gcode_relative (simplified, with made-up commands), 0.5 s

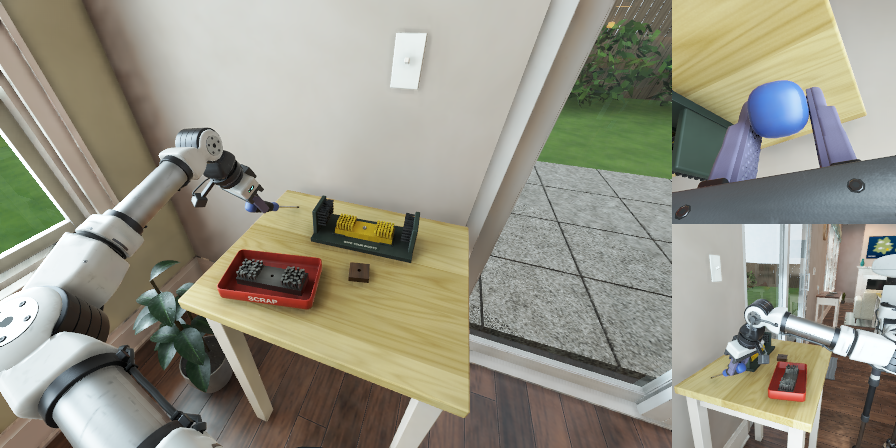R 880 31 94, 30 -35 -89, 77 64 1, 33. Base. Head -14 38. Camera 253 -21 502, 76 -19 -62, -25 -97 0

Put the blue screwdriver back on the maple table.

G91 G1 X-10.5 Y13.6 Z-53.7 A0.1 B0.2 C-0.2 S29.5
